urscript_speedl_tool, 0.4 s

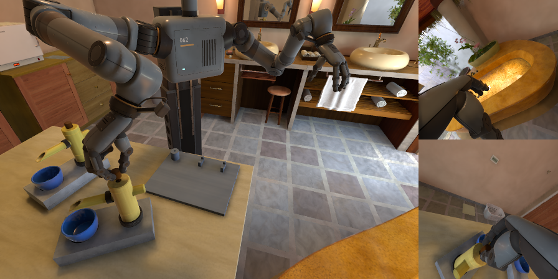R -211 326 331, -1 100 0, -76 -1 -65, 10, tips 17 33 123, 25 59 124, 6 61 124, -14 43 56. L 441 265 751, 0 100 0, -50 0 87, 96, tips 17 13 122, 29 -106 123, 6 -107 125, -18 -107 121. Base. Camera 553, 1 58 81, 100 -1 0

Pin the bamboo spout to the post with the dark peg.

speedl(in_tool([0.000, 0.000, 0.014, 0.00, 0.00, 0.00]), a=5) # right
rq_move(255) # right
set_thumb([0.000, 0.000, 0.000]) # right
set_index([0.000, 0.000, 0.000]) # right
set_middle([0.000, 0.000, 0.000]) # right
set_ring([0.000, 0.000, 0.000]) # right
speedl(in_tool([0.000, 0.000, 0.000, 0.00, 0.00, 0.00]), a=5) # left
rq_move(0) # left
set_thumb([0.000, 0.000, 0.000]) # left
set_index([0.000, 0.000, 0.000]) # left
set_middle([0.000, 0.000, 0.000]) # left
set_ring([0.000, 0.000, 0.000]) # left
set_base([0.000, 0.000, 0.000])
